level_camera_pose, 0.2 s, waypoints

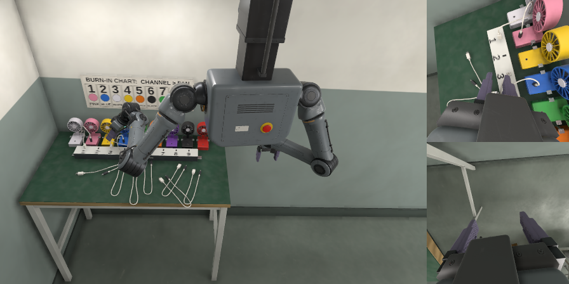R 372 1107 1237, 0 100 0, 99 0 15, 94. L -465 991 1213, -57 82 -4, 32 27 91, 26. Base. Camera 1133, 4 63 77, 100 -7 0
R593777559500600500599500515094 L384748553443582496532527591026 B500500500

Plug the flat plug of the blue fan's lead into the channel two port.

L382748551441580495541535584026
